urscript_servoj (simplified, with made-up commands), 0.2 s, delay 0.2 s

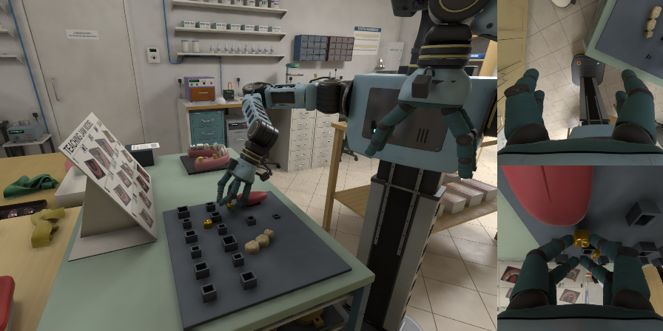R joints 83 77 -99 130 -134 70 169, 470 -306 48, 51 -15 -85, 28 96 0, 19, tips 18 -16 132, 19 20 132, -19 7 129, -19 -9 129. L joints 99 34 -67 106 -74 115 -13, 398 106 280, 0 0 -100, 0 -100 0, 112, tips 19 66 131, 19 -66 131, -19 -66 131, -19 66 131. Torso joints 709. Base. Camera 868 197 418, -64 -67 -37, -72 69 0
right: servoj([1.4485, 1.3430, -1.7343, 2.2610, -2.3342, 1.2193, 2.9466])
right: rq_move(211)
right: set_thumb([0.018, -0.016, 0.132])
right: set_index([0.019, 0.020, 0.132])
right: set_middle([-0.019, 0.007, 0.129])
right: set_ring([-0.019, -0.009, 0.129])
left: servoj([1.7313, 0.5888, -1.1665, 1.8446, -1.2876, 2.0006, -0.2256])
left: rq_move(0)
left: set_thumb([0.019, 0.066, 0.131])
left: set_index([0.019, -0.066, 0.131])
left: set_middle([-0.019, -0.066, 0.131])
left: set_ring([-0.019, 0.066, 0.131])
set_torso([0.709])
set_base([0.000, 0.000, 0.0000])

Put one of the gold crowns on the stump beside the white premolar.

right: servoj([1.5296, 1.4741, -1.6414, 2.3354, -2.1821, 1.2967, 2.8372])
right: rq_move(245)
right: set_thumb([0.018, -0.009, 0.130])
right: set_index([0.019, 0.008, 0.129])
left: servoj([1.7316, 0.5887, -1.1663, 1.8454, -1.2871, 2.0007, -0.2244])
